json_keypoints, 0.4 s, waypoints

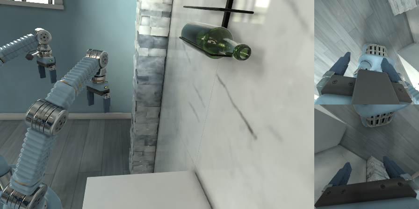R 424 -203 79, 0 0 -100, 0 100 0, 94. L 425 203 107, 0 0 -100, 0 -100 0, 94. Camera -146 -876 519, 77 48 -43, 57 -82 9
{"right": {"points": [424.5, -202.9, 199.0, 424.4, -259.9, 79.0, 424.4, -145.9, 79.0]}, "left": {"points": [424.7, 202.8, 227.1, 424.6, 145.8, 107.1, 424.6, 259.8, 107.1]}}

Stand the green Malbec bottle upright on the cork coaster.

{"right": {"points": [424.5, -202.7, 208.3, 424.3, -259.7, 88.3, 424.4, -145.7, 88.3]}, "left": {"points": [424.8, 203.0, 236.4, 424.7, 146.0, 116.4, 424.7, 260.0, 116.4]}}
